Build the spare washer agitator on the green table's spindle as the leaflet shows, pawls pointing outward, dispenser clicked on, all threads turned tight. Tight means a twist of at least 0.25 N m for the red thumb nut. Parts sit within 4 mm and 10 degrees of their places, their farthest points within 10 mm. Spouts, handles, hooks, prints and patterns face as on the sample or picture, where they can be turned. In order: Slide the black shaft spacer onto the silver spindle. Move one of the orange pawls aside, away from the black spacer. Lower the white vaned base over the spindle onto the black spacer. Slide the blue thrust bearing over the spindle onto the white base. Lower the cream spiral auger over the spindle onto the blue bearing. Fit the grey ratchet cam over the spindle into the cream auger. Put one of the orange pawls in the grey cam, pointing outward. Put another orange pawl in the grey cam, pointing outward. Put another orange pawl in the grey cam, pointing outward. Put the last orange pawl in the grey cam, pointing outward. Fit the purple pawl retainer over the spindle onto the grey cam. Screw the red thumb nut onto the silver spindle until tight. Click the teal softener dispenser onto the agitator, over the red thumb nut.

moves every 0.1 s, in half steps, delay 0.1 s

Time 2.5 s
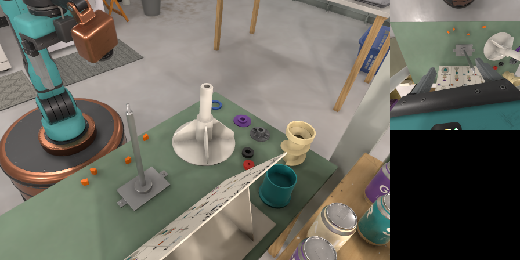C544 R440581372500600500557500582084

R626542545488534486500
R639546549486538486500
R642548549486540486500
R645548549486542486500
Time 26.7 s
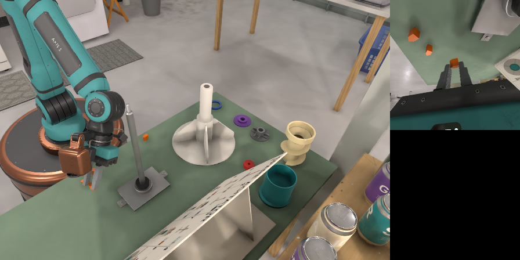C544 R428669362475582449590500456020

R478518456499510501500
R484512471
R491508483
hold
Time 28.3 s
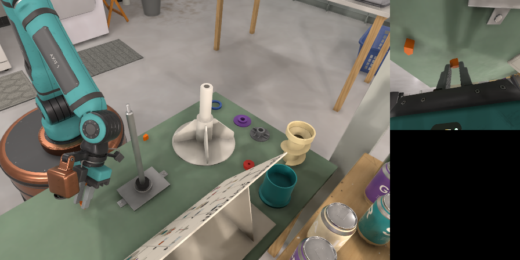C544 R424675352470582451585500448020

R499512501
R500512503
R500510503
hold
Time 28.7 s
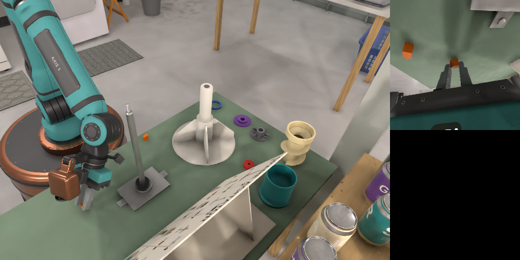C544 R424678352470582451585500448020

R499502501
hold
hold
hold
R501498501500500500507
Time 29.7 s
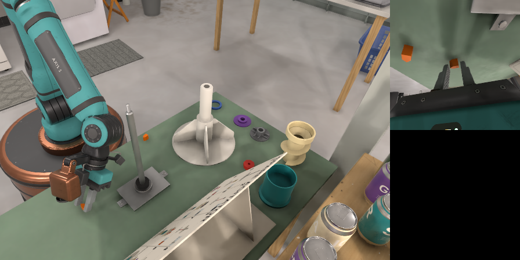C544 R424678352470582451585500448027

R512464522
R523442542500496500500
R532426562500490500534
R541422581500478500500
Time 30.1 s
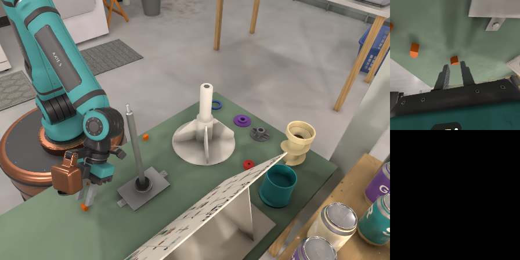C544 R426673356470582451586500448027

R545426600500466500500
R551434605501456499500
R555438607501452499500
R559440602501450499500
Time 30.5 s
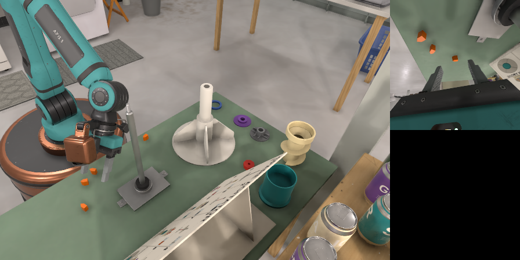C544 R433662370479582446593500464061

R562442600501450499500
R565440594501448499500
R569442590501448499500
R575442584501448499500
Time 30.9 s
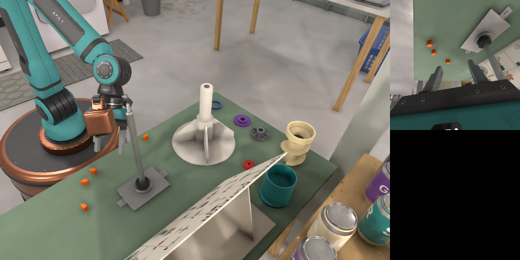C544 R442654385494582443599500489061

R577440581501448499500
R583440578501448499500
R587438574501448499500
R591438569500450500500
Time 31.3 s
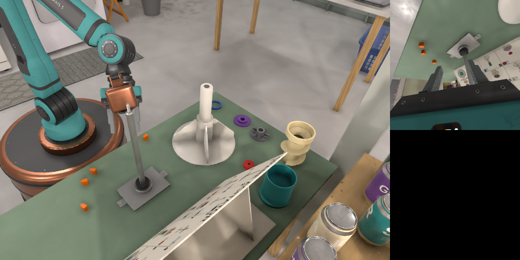C544 R454645398509582444599500516061

R594436567500450500500
R598436565501450499500
R604434562501448499500
R610432559501448499500
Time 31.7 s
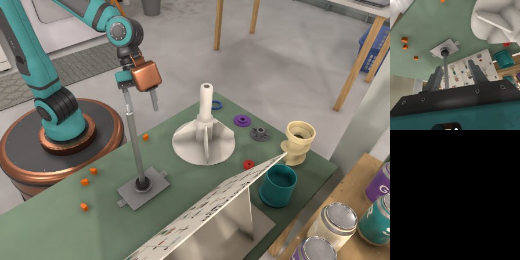C544 R468636408523582448591501541061

R614430558501448499500
R618428556501448499500
R618428556503448500500
R614432552503452500500
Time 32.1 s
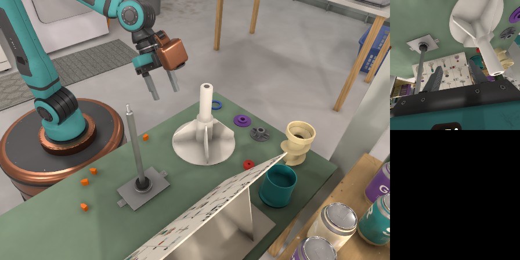C544 R485626417536583457577501564061

R602438547501456499500
R584450537501466499500
R564460529501474499500
R543472519501482499500
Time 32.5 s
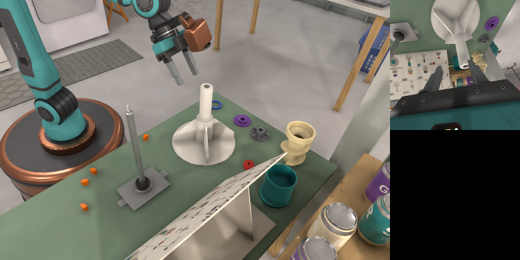C544 R500617424544583466561500579061

R527480512500488500500
R514488508
hold
R501496501
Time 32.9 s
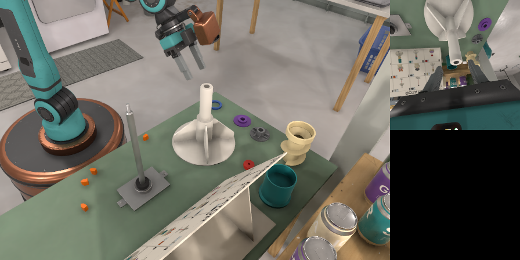C544 R505614426546583469555501583061

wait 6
R497498500
hold
hold
R506512494
R514528488
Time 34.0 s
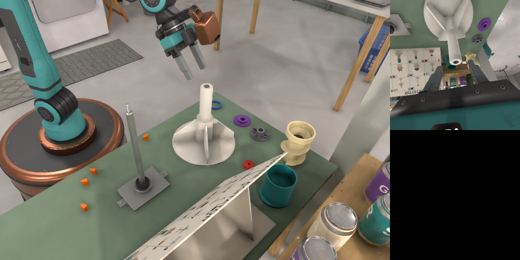C544 R505614426546583469555500583061

R527550481
R532562478
R532562478
R528556480
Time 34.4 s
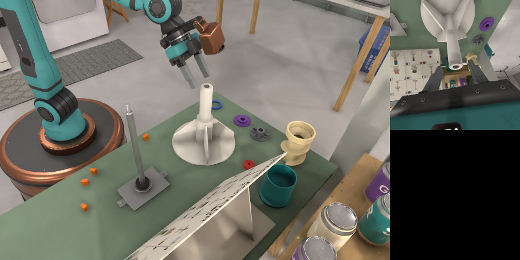C544 R509621424546583469555500583061

R522544483
R518534487
R513524490
R508516494
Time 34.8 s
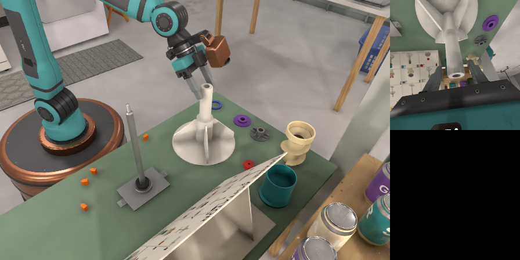C544 R513629421546583469555500583061

R504510496
hold
hold
hold
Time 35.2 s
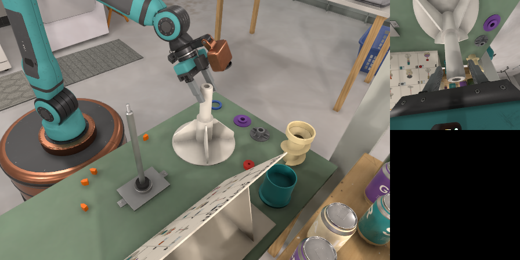C544 R514631420546583469555500583061

R499498501501500499494
hold
R499498501500500500494
R497496500499500499500
R497496500499500499494
